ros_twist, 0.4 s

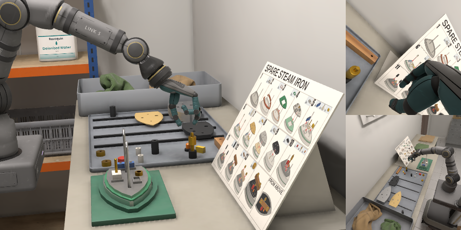R 570 -175 126, 5 -12 -99, 97 -24 8, 15, tips 13 20 104, 12 59 105, 5 36 63. Base. Camera 355 -1471 467, 13 96 -24, 99 -15 -4

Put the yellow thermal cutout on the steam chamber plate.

twist: {linear: {x: 0.047, y: 0.076, z: -0.022}, angular: {x: -0.07, y: 0.03, z: 0.73}}
gripper: {position: 0.015}
thumb: {thumb_x: 0.000, thumb_y: 0.000, thumb_z: 0.000}
index: {index_x: 0.000, index_y: 0.000, index_z: 0.000}
middle: {middle_x: 0.000, middle_y: 0.000, middle_z: 0.000}
cmd_vel: {linear: {x: 0.000, y: 0.000}, angular: {z: 0.000}}
